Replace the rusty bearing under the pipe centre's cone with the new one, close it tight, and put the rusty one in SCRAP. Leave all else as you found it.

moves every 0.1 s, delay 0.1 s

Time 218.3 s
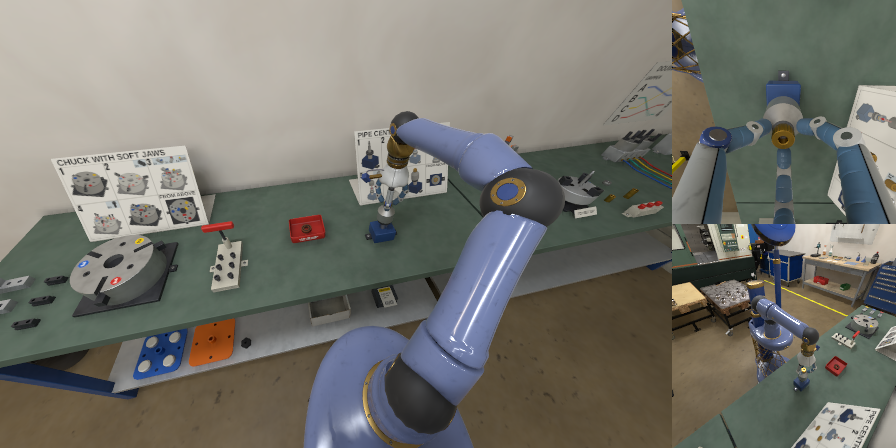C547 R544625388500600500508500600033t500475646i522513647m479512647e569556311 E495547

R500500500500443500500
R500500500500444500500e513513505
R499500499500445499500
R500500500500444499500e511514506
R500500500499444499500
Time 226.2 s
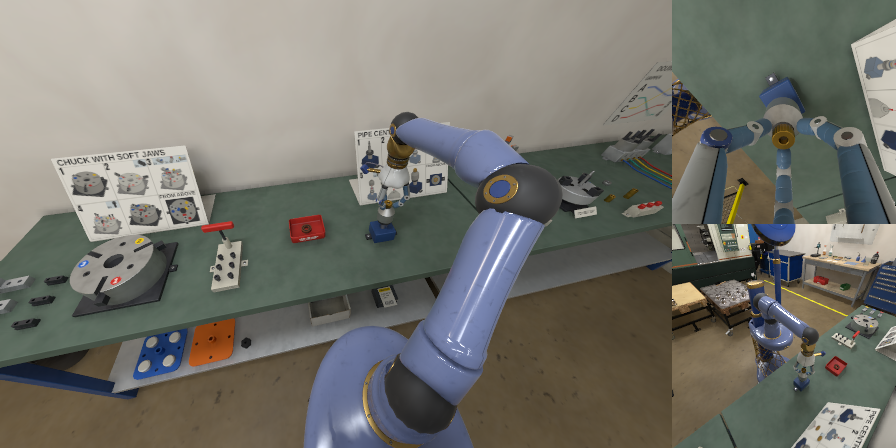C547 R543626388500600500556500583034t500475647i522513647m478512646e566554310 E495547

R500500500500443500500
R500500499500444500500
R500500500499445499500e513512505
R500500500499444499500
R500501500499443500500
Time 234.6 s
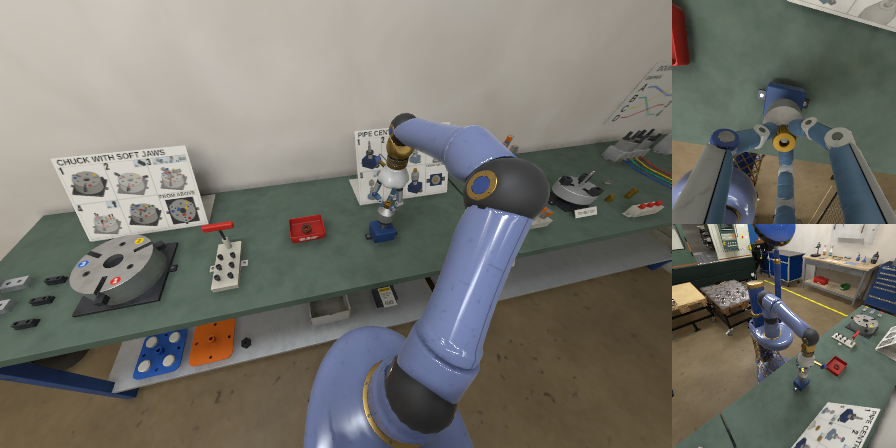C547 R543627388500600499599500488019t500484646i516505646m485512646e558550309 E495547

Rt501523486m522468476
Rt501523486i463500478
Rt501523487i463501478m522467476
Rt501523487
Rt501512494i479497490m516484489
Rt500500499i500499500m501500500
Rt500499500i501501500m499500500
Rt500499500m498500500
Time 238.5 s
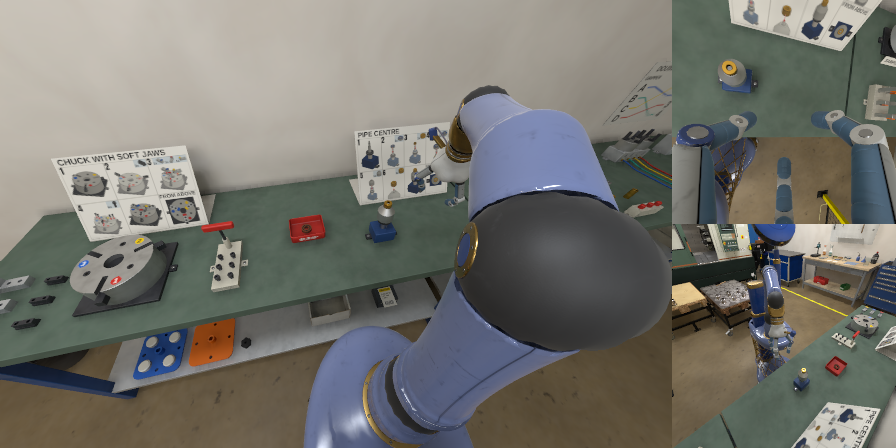C547 R572593367515590540598492481070t500457646i537521646m463522647e529532266 E495547

R504497497
hold
R500500500
hold
hold
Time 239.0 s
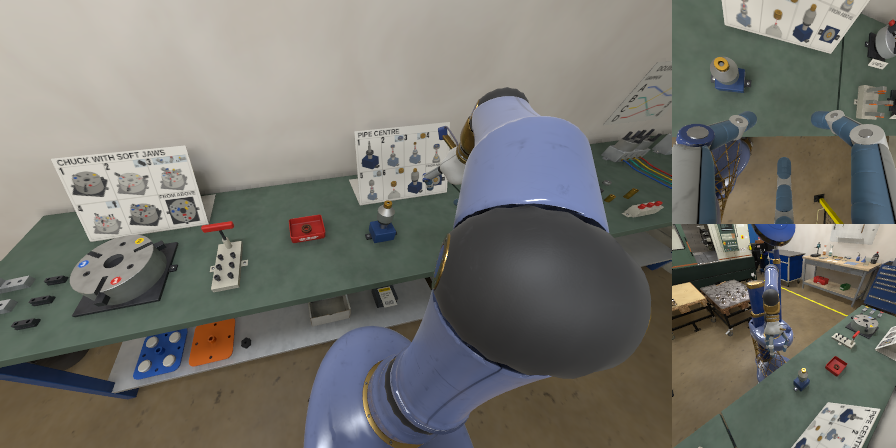C547 R574592365516589542598491481070t500457646i537521646m463522647e528532265 E495547

hold
hold
hold
hold
hold
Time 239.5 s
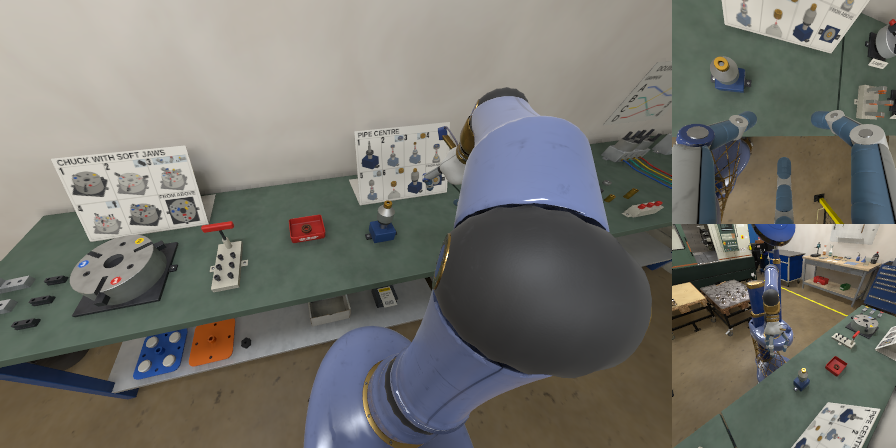C547 R574592365516589542598491481070t500457646i537521646m463522647e528532265 E495547

done
